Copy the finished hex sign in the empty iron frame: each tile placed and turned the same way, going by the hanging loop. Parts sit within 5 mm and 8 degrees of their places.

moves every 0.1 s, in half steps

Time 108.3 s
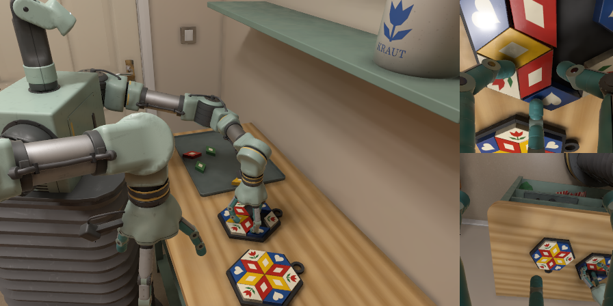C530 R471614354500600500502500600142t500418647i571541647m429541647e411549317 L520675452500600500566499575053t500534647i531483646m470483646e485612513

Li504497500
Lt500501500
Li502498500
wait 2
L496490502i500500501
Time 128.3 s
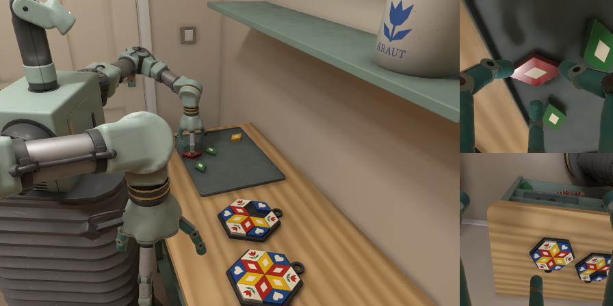C530 R471614354500600500502500600142t500418647i571541647m429541647e411549317 L468672558501600500581500558055t500536647i531482646m469482647e410596594

hold
hold
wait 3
L499496497
hold
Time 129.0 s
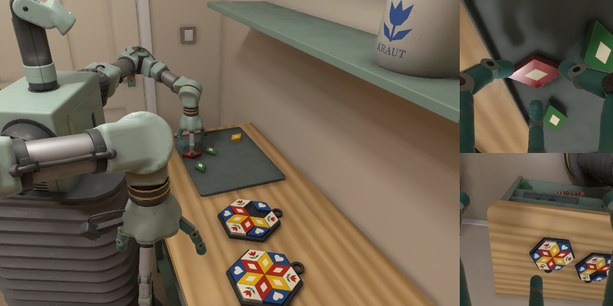C530 R471614354500600500502500600142t500418647i571541647m429541647e411549317 L467673558500600500581500558055t500536647i531482646m469482647e409596594

hold
hold
L498498499
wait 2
L497510498
L498524496
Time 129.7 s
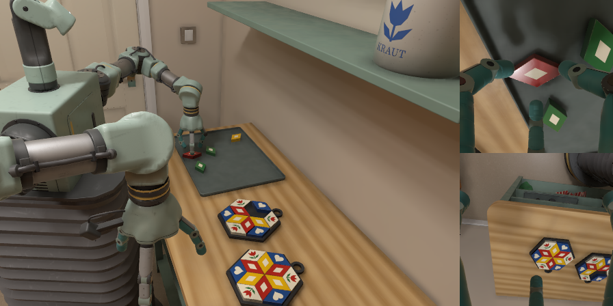C530 R471614354500600500502500600142t500418647i571541647m429541647e411549317 L468673558501600500581500558055t500536647i531482646m469482647e410596594

L498534496
L498534499
L498524499
hold
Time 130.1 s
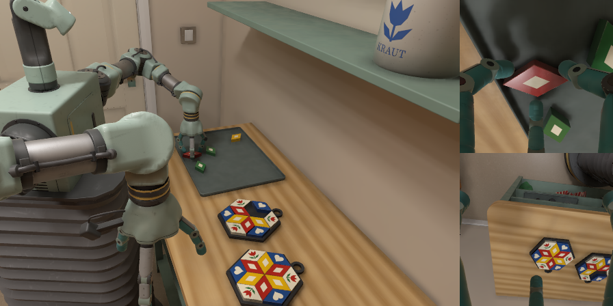C530 R471614354500600500502500600142t500418647i571541647m429541647e411549317 L468678557500600500581500558055t500536647i531482646m469482647e411597594

hold
Lt500496500i497502500m503502500
Lt500488500i490506500m510506500
Lt500488500i490506500m510506500
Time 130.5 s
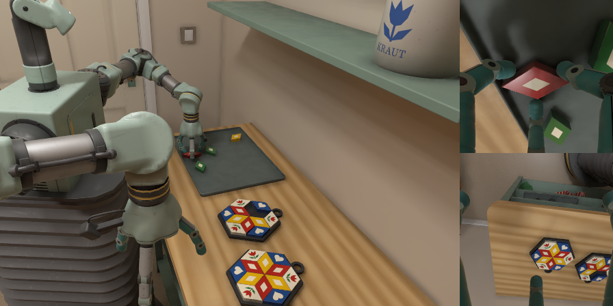C530 R471614354500600500502500600142t500418647i571541647m429541647e411549317 L467679557501600500581500558048t500531647i528484647m472484647e411597594

Lt500497499i496502499m504502499
Lt500497498i494503497m507504497
hold
hold
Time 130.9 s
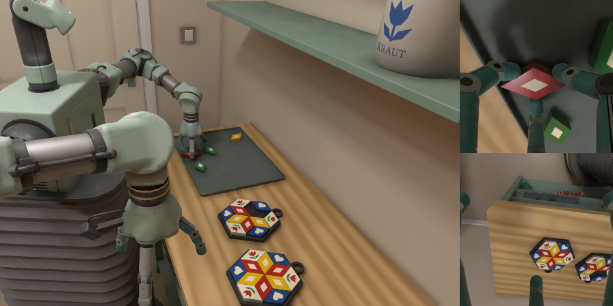C530 R471614354500600500502500600142t500418647i571541647m429541647e411549317 L467679557501600500581500558042t500529646i525487646m474485647e411597594

Li495501498
hold
hold
L498478499
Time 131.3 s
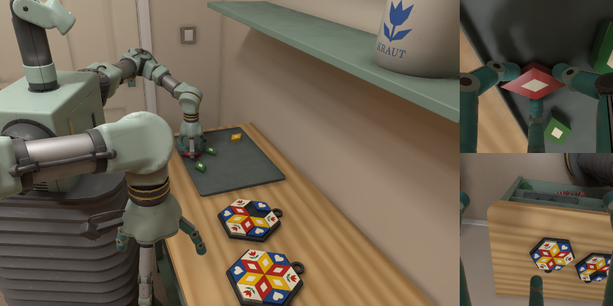C530 R471614354500600500502500600142t500418647i571541647m429541647e411549317 L467679557501600500581500558042t500528646i525486646m475485647e411597594

L498462499
L505452491
L512456479500498500500
L526464460500496500500
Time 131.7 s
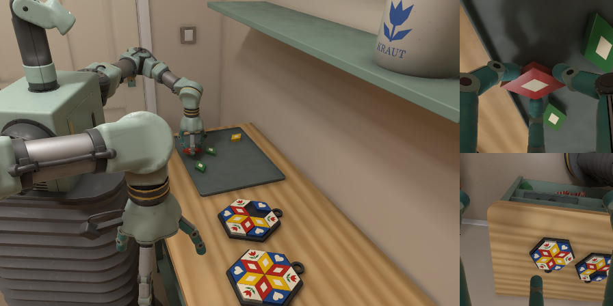C530 R471614354500600500502500600142t500418647i571541647m429541647e411549317 L469673556501600500581499558042t500528646i525486646m475485647e411596594

L540470440500494500500
L557474418500492500500
L567480400500492500500e618518465
L575484388500492500500
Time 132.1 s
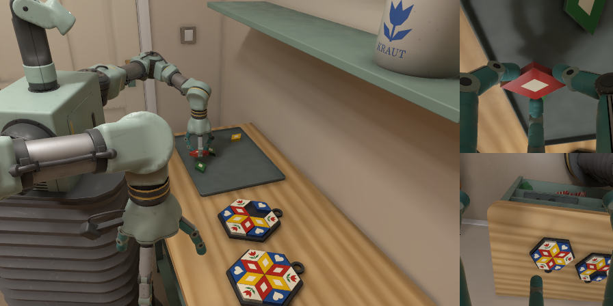C530 R471614355500600500502500600142t500418647i571541647m429541647e411549317 L477669543500600500579500562042t500528646i525486646m475485647e423599591

L578488383500492500500m506505498
L579492381500492500500
L579494381500492500500
L580496382500492500500
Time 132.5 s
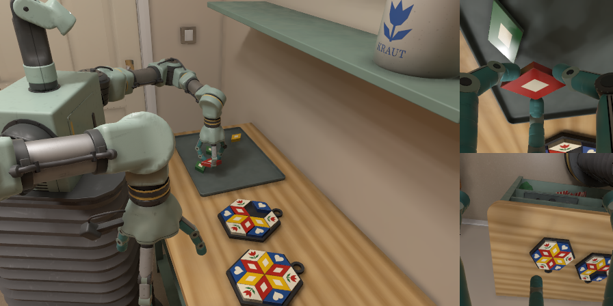C530 R471614354500600500502500600142t500418647i571541647m429541647e411549317 L490668524500600500576500565042t500529646i525486646m474486647e444602581

L580496382
L579496384499492497500
L579496384499492497500
L578496383499492497500
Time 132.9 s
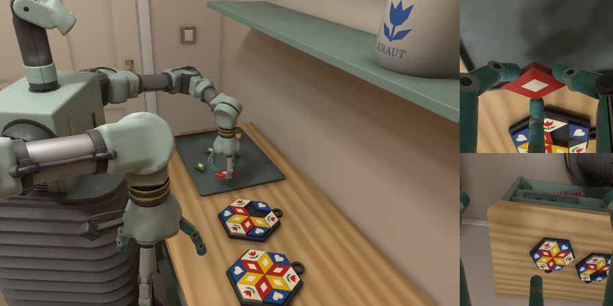C530 R471614354500600500502500600142t500418647i571541647m429541647e411549317 L503668506500600500573500568042t500529646i525486646m474486647e462605566

L578496383500492500500
L579498381500492500500
L579500384500492500500
L579502384499492497500
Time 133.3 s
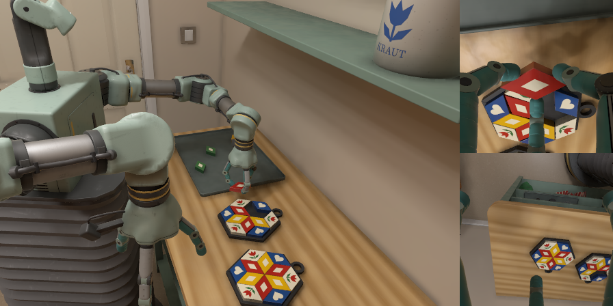C530 R471614354500600500502500600142t500418647i571541647m429541647e411549317 L516668487500600500570500571042t500529646i525486646m474486647e476606547

L577504388499492497500
L569506397499492497500
L559510412
L543514435499494497500
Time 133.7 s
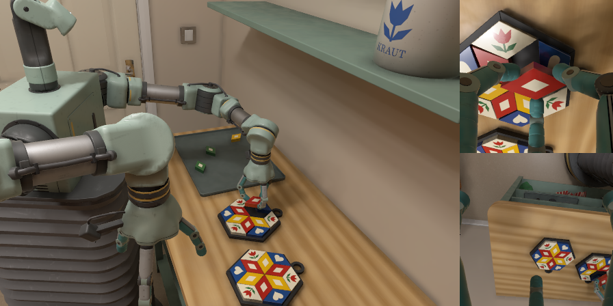C530 R471614354500600500502500600142t500418647i571541647m429541647e411549317 L528670470500600500567500574042t500529646i525486646m474486647e484607528

L531516455i496501499m507504497
L516512477
L506506490498498499500
hold
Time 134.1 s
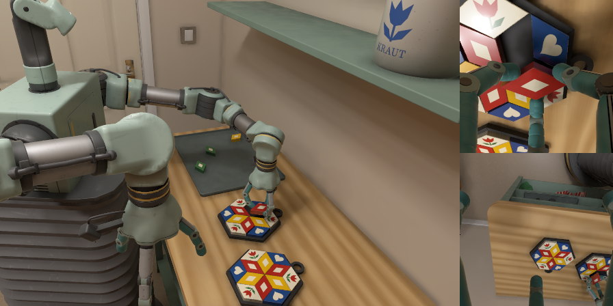C530 R471614354500600500502500600142t500418647i571541647m429541647e411549317 L531672466501600500566500575042t500529646i525486646m474486646e485608520

hold
L497498501500500500500
hold
hold
L496502502500502500500
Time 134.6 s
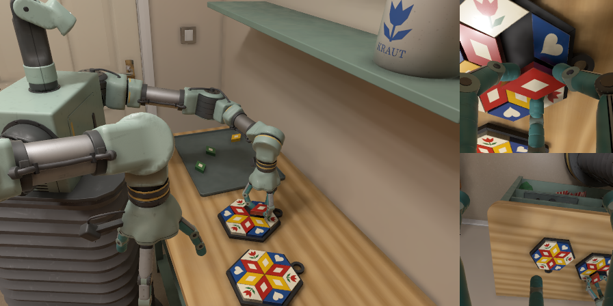C530 R471614354500600500502500600142t500418647i571541647m429541647e411549317 L531672465501600500566500575042t500529646i525486646m474486646e485608520

L496506502
L496510502
L496510502
L497508501
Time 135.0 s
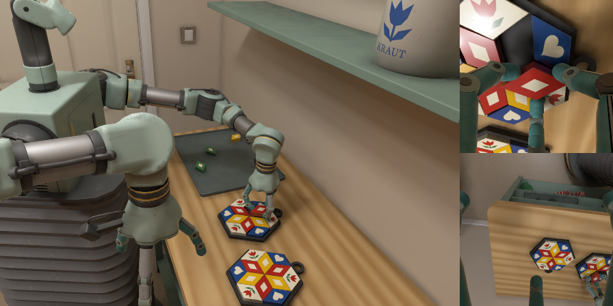C530 R471614354500600500502500600142t500418647i571541647m429541647e411549317 L531674465500600500566500575042t500529646i525486646m474486646e485609520

L497506501
hold
hold
hold
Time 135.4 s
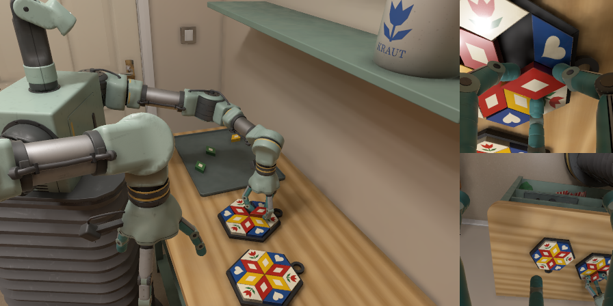C530 R471614354500600500502500600142t500418647i571541647m429541647e411549317 L530675465500600500566500575042t500529646i525486646m474486646e485610520

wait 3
L497496505
hold
hold
L496498502
L496498502
hold
hold
Lt500498499i498500500m504502499
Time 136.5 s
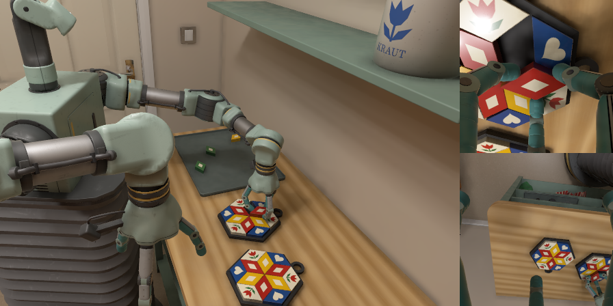C530 R471614354500600500502500600142t500418647i571541647m429541647e411549317 L530675466501600500566500575042t500529646i525486646m474486646e485610520

Lt500499500i500501500m501500500
Lt500502500i501499500m499499500
Lt500503500i502498500m497499500
Lt500504500i503498500m496498500
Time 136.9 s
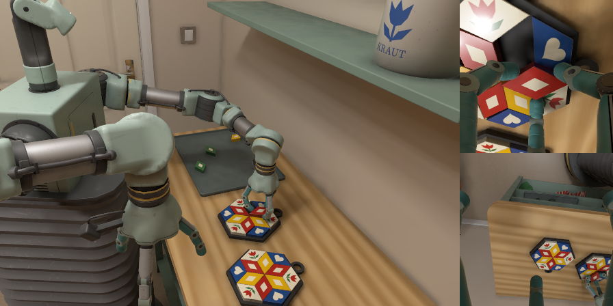C530 R471614354500600500502500600142t500418647i571541647m429541647e411549317 L530675466500600500566500575045t500531646i526485646m473485646e485610520

Lt500505500i504498500m496498500
Li503498500m496497500
Li502498500
Lt500501500m497498500
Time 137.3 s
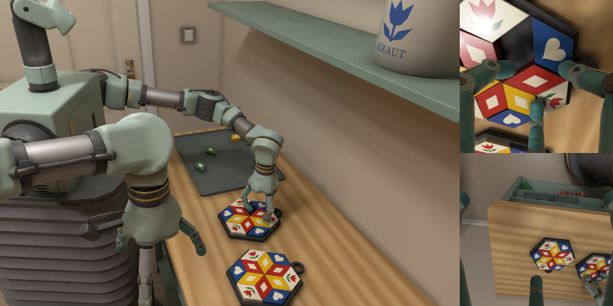C530 R471614354500600500502500600142t500418647i571541647m429541647e411549317 L530675466500600500566500575055t500535646i530483646m469482646e485610520

Li501499500
hold
Lm499499501
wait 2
L497490501
L498482503500502500500m500500501
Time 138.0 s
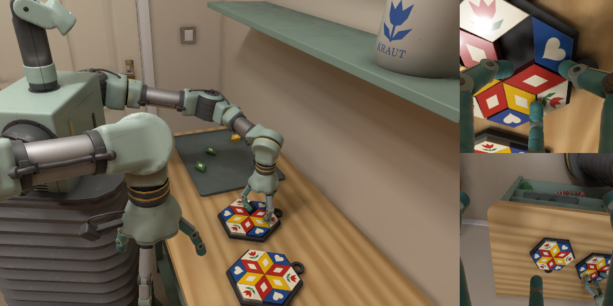C530 R471614354500600500502500600142t500418647i571541647m429541647e411549317 L530675466500600500566500575057t500536646i531482646m467481647e485610520

L497474512500506500500m501500500
L494470526500512500500m502501499
L490472550500520500500
L487476574500530500500
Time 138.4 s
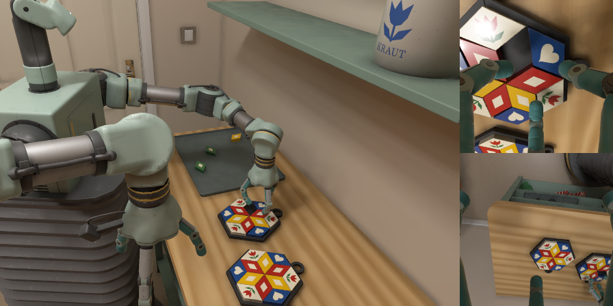C530 R471614354500600500502500600142t500418647i571541647m429541647e411549317 L530671470500600500572500570056t500536646i531482646m469482646e485607523

L484480602500538500500
L484482623500542500500
L480486637500544500500
L478490640500544500500
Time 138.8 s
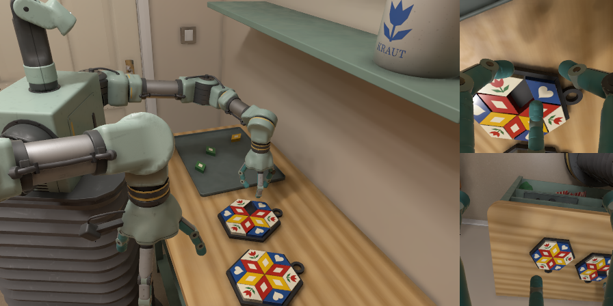C530 R471614354500600500502500600142t500418647i571541647m429541647e411549317 L527668489501600500586499552056t500536646i531482646m469482646e480604539

L477494642500544500500
L477496642500544500500
L477498642502544501500
L479498643500546500500
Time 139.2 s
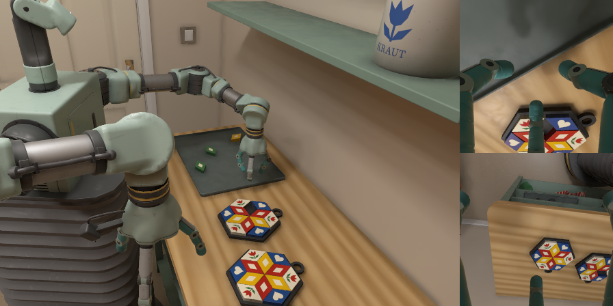C530 R471614354500600500502500600142t500418647i571541647m429541647e411549317 L525668511501600500596499530056t500536646i531482646m469482646e472601555

L480498641500546500500
L480496641500546500500
L480496641500544500500
L477498642502544501500
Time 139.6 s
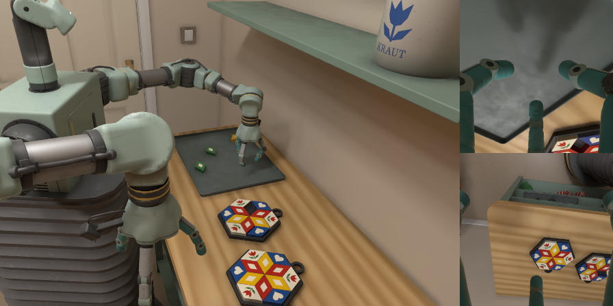C530 R471614354500600500502500600142t500418647i571541647m429541647e411549317 L522668534501600500600499505056t500536646i531482646m469482646e462598567

L477498642502544501500
L478498640502546501500
L480496641500546500500
L480498641500546500500
